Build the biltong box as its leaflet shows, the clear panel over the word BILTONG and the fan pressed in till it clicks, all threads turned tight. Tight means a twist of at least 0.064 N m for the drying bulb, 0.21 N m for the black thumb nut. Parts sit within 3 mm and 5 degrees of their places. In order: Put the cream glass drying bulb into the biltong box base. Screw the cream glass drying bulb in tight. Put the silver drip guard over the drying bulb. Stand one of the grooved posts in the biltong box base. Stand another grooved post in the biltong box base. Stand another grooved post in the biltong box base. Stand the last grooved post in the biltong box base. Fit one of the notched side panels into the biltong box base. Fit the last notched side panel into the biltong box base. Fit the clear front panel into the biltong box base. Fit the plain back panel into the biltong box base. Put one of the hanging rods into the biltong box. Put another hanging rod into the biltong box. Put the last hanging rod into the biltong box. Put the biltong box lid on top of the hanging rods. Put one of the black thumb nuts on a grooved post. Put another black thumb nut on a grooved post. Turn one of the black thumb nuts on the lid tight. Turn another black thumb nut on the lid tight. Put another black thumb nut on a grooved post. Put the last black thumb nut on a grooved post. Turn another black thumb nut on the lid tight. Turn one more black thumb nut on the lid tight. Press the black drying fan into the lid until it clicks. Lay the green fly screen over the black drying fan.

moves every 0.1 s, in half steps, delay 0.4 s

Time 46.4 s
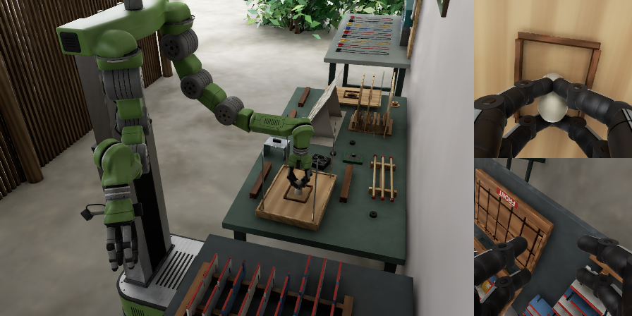C533 R427685429508582443488557581046t518469646i518531647m482531647r482469647e413675529 L556753595500600500592500460000t519506645i518493646m482494646r482506646e487685630

L501498506500620500500
L501498506500618500500
L501500506500618500500
L501500506500618498500
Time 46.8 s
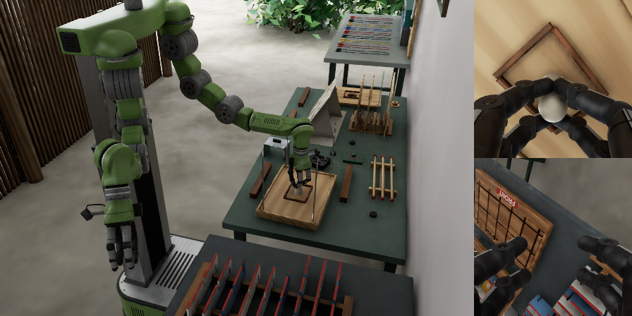C533 R427685429508582443488557581046t518469646i518531647m482531647r482469647e413675529 L556753595500600500542501409000t519507645i518493646m482494646r482506646e487683630

L501498504500620500500
L501498504500612500500
L501500506500574500500
L499498506
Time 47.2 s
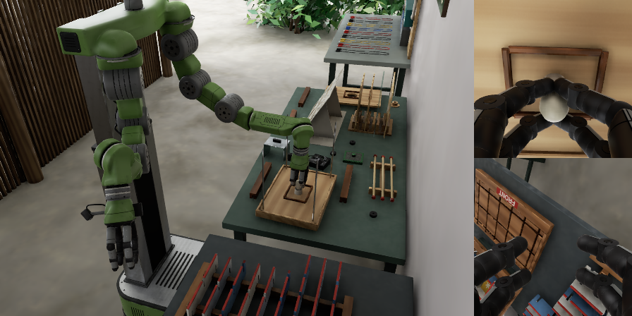C533 R427685429508582443488557581046t518469646i518531647m482531647r482469647e413675529 L556753596500600500452500413000t519507645i518494645m482495645r482507646e487682630

hold
hold
Li500510495m500511495
Lt500498499i500505497m500506497r500493496
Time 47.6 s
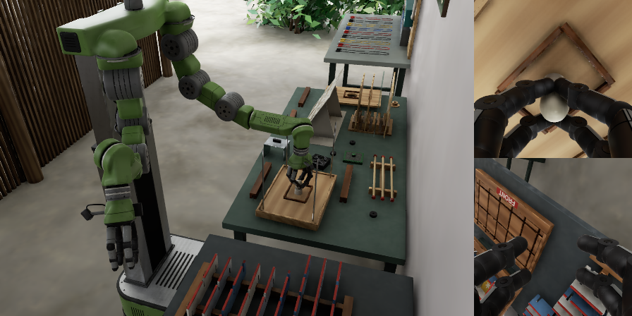C533 R427685429508582443488557581046t518469646i518531647m482531647r482469647e413675529 L556754595500600500406500466000t519507645i518494645m482495645r482507646e488680630

Lt500505501i500496500m500495500r500503500
Lt499509501i500489501m500488501r500510500
Lt499510501i500488501m500488501r500511501
Lt499509501i500489501m500490501r500511501
Lt499506501i500495501r500505501
Lt500501500i500499500m500498500r500501500
